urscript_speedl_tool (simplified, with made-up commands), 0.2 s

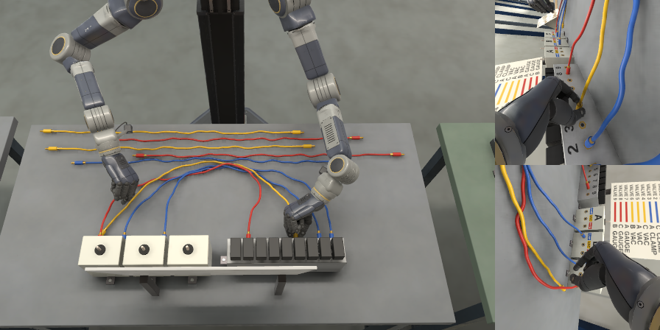R -366 1124 493, -31 76 -57, 86 -4 -52, 0, tips 15 35 124, 16 58 125, 6 43 74, -10 40 66, -21 39 60. L 141 1150 387, -2 71 -71, 100 4 1, 0, tips 17 -37 124, 18 -57 125, 7 -45 63, -10 -43 56, -22 -42 51. Base. Camera 1202, 0 88 47, 100 0 0

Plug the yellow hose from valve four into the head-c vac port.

right: speedl(in_tool([0.001, -0.005, 0.008, 0.00, 0.00, 0.00]), a=5)
right: rq_move(254)
right: set_thumb([0.000, 0.000, 0.000])
right: set_index([0.000, 0.000, 0.000])
right: set_middle([0.000, 0.000, 0.000])
right: set_ring([0.000, 0.000, 0.000])
right: set_little([0.000, 0.000, 0.000])
left: speedl(in_tool([0.000, 0.000, 0.000, 0.00, 0.00, 0.00]), a=5)
left: rq_move(254)
left: set_thumb([0.000, 0.000, 0.000])
left: set_index([0.000, 0.000, 0.000])
left: set_middle([0.000, 0.000, 0.000])
left: set_ring([0.000, 0.000, 0.000])
left: set_little([0.000, 0.000, 0.000])
set_base([0.000, 0.000, 0.00])
